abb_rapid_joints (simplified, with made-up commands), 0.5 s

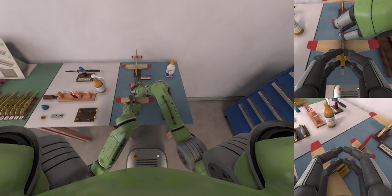R joints -21 -38 89 55 49 -75 75, 522 83 135, 45 62 -65, 81 -58 0, 0, tips 18 -6 146, 18 7 146, -18 6 145, -18 -7 145. L joints -39 -33 28 133 9 -110 153, 407 76 132, 71 0 -71, -3 -100 -3, 0, tips 18 6 146, 18 -7 146, -18 -12 147, -18 11 147. Torso joints 737. Base. Camera 100 -1 708, 53 -1 -85, -2 -100 0
T_ROB_R: MoveAbsJ [-20.7,-38.4,88.8,55.0,49.2,-75.2,74.6], v10, fine, tool0;
T_ROB_R: g_MoveTo 0.0;
T_ROB_R: Set_thumb [18.1,-6.4,145.6];
T_ROB_R: Set_index [18.4,6.6,145.7];
T_ROB_R: Set_middle [-18.4,6.4,145.4];
T_ROB_R: Set_ring [-18.4,-6.6,145.4];
T_ROB_L: MoveAbsJ [-39.4,-32.9,27.6,133.3,8.7,-109.8,153.0], v10, fine, tool0;
T_ROB_L: g_MoveTo 0.0;
T_ROB_L: Set_thumb [18.4,6.2,145.5];
T_ROB_L: Set_index [18.4,-7.0,145.7];
T_ROB_L: Set_middle [-18.4,-11.7,147.3];
T_ROB_L: Set_ring [-18.4,11.3,146.9];
Set_torso [737.2];
Set_base [0.0,0.0,0.0];

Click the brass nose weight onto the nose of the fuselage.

T_ROB_R: Set_thumb [18.1,-4.1,144.5];
T_ROB_R: Set_index [18.4,3.2,144.2];
T_ROB_R: Set_middle [-18.4,3.3,144.1];
T_ROB_R: Set_ring [-18.4,-3.4,144.0];
T_ROB_L: MoveAbsJ [-39.5,-33.2,26.0,132.8,7.1,-106.7,152.6], v30, fine, tool0;
T_ROB_L: g_MoveTo 0.3;
T_ROB_L: Set_thumb [18.4,4.9,145.0];
T_ROB_L: Set_index [18.4,-4.0,144.1];
T_ROB_L: Set_middle [-18.4,-4.0,144.2];
T_ROB_L: Set_ring [-18.4,3.7,143.9];
